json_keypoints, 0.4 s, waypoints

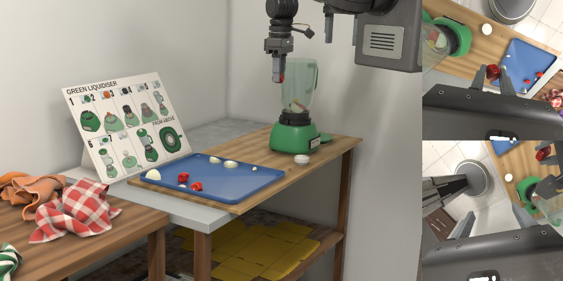R 320 40 405, 0 0 -100, 98 17 0, 82. L 463 149 287, 0 0 -100, -54 84 0, 29. Camera -840 1143 534, 83 -49 -26, -50 -86 1
{"right": {"points": [320.4, 40.3, 524.6, 270.2, 31.2, 404.6, 370.8, 48.9, 404.6]}, "left": {"points": [463.0, 148.4, 406.9, 449.5, 169.4, 287.0, 476.2, 128.3, 286.8]}}

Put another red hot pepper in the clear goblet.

{"right": {"points": [320.1, 40.1, 524.7, 269.9, 31.1, 404.7, 370.6, 48.6, 404.8]}, "left": {"points": [536.6, 37.6, 478.0, 524.8, 56.0, 358.0, 548.3, 19.7, 357.9]}}
